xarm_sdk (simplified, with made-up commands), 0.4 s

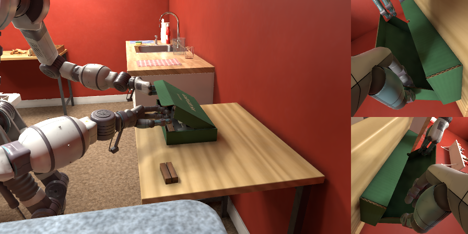R 583 -134 107, 99 -7 -10, 8 99 7, 25, tips 22 35 153, 30 80 154, 6 80 154. L 642 234 113, 100 5 -9, -6 99 -14, 0, tips 21 -49 153, 28 -66 154, 6 -67 153. Base. Camera 459 -1064 502, 16 91 -38, 98 -17 -1
right.set_servo_cartesian([583.4, -133.6, 107.3, 145.3, 82.8, 140.9])
right.set_gripper_position(177)
right.move_thumb(22.5, 34.7, 153.0)
right.move_index(29.7, 79.8, 154.2)
right.move_middle(6.3, 80.0, 154.2)
left.set_servo_cartesian([641.5, 233.6, 112.7, -122.2, 80.8, -118.9])
left.set_gripper_position(0)
left.move_thumb(20.7, -48.8, 152.6)
left.move_index(28.2, -66.1, 154.3)
left.move_middle(5.5, -67.5, 153.1)
base.move(0.0, 0.0, 0.0)

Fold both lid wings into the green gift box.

right.set_servo_cartesian([561.0, -186.0, 114.8, 160.1, 78.1, 155.0])
right.set_gripper_position(410)
right.move_thumb(21.6, 17.6, 153.0)
right.move_index(30.0, 98.2, 154.2)
right.move_middle(6.2, 98.4, 154.3)
left.set_servo_cartesian([642.6, 233.6, 107.1, -126.3, 80.8, -122.7])
left.move_thumb(24.8, -71.6, 143.7)
left.move_index(29.0, -52.2, 148.3)
left.move_middle(5.7, -65.1, 152.2)
